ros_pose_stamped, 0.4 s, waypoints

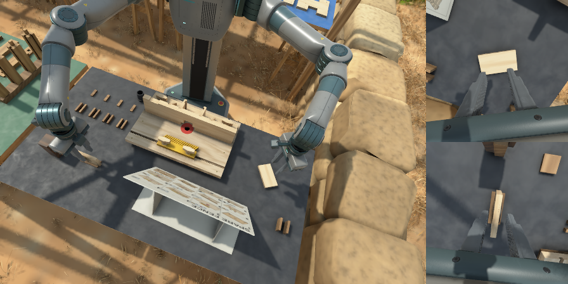R 803 -296 875, 0 0 -100, -98 17 1, 35. L 705 454 930, -1 0 -100, -93 -38 1, 40. Base. Camera 1116 159 1748, -49 3 -87, -18 98 13
right_pose: {position: {x: 0.8029, y: -0.2960, z: 0.8749}, orientation: {x: 0.642, y: -0.766, z: -0.003, w: 0.001}}
right_gripper: {position: 0.0348}
left_pose: {position: {x: 0.7048, y: 0.4540, z: 0.9299}, orientation: {x: 0.831, y: -0.557, z: -0.002, w: 0.002}}
left_gripper: {position: 0.0396}
base: {forward: 0.0000, left: 0.0000, turn_left: 0.000}

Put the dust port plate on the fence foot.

right_pose: {position: {x: 0.8029, y: -0.2960, z: 0.8509}, orientation: {x: 0.642, y: -0.766, z: -0.002, w: 0.000}}
left_pose: {position: {x: 0.7048, y: 0.4537, z: 0.9304}, orientation: {x: 0.831, y: -0.557, z: -0.002, w: 0.001}}
base: {forward: 0.0000, left: -0.0006, turn_left: 0.000}
